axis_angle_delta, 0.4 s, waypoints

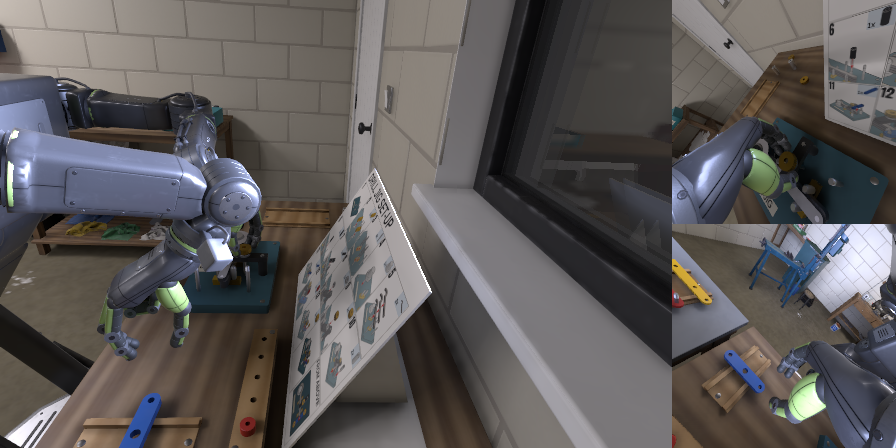R 440 -342 124, -1 0 -100, -97 -26 1, 37, tips 15 21 125, 24 73 125, 7 73 125, -10 40 66, -21 39 59. L 499 -21 89, 0 -1 -100, -46 -89 1, 32, tips 15 -23 124, 24 -70 125, 7 -70 125, -10 -40 66, -21 -39 60. Base. Camera 638 -717 478, 7 90 -43, 100 -5 6

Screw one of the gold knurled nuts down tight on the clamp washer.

right position: 0.0 0.0 0.0; gripper: 3.7; thumb: 0.0 0.0 0.0; index: 0.0 0.0 0.0; middle: 0.0 0.0 0.0; ring: 0.0 0.0 0.0; little: 0.0 0.0 0.0
left position: 0.0 0.0 -0.2; rotation: 0.01 -0.02 1.00 27.2; gripper: 3.2; thumb: 0.0 0.0 0.0; index: 0.0 0.0 0.0; middle: 0.0 0.0 0.0; ring: 0.0 0.0 0.0; little: 0.0 0.0 0.0
base: 0.0 0.0 0.0
